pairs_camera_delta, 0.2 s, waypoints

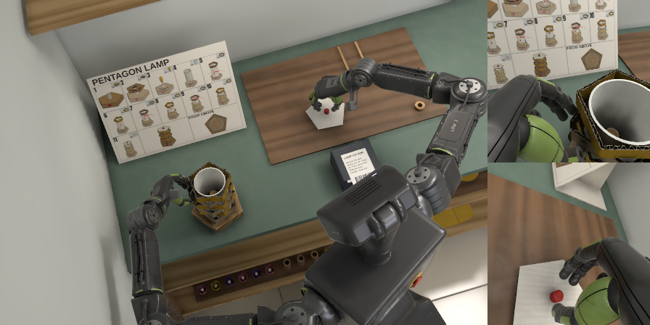R 257 -172 1966, 10 45 89, -96 -19 20, 30, tips 15 24 125, 24 70 125, 6 70 126, -10 40 66, -22 39 60. L -155 84 1765, 62 18 77, 34 82 -46, 38, tips 15 -20 124, 24 -73 126, 6 -73 125, -10 -40 66, -22 -39 60. Base. Camera 1740, -9 -46 -88

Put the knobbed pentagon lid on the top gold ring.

R: position x=+1 y=+6 z=+11 rotation rx=+0.2 ry=-0.1 rz=-0.2 grip=-11 thumb thumb_x=+0 thumb_y=+7 thumb_z=+0 index index_x=+0 index_y=-5 index_z=+0 middle middle_x=+0 middle_y=-6 middle_z=+0 ring ring_x=+0 ring_y=+0 ring_z=-1 little little_x=+0 little_y=+1 little_z=+0 | L: position x=+0 y=+0 z=+0 grip=+1 thumb thumb_x=+0 thumb_y=+0 thumb_z=+0 index index_x=+0 index_y=-1 index_z=+0 middle middle_x=+0 middle_y=+0 middle_z=+0 ring ring_x=+0 ring_y=+0 ring_z=+0 little little_x=+0 little_y=+0 little_z=+1 | base forward=+0 left=+0 turn_left=+0.0
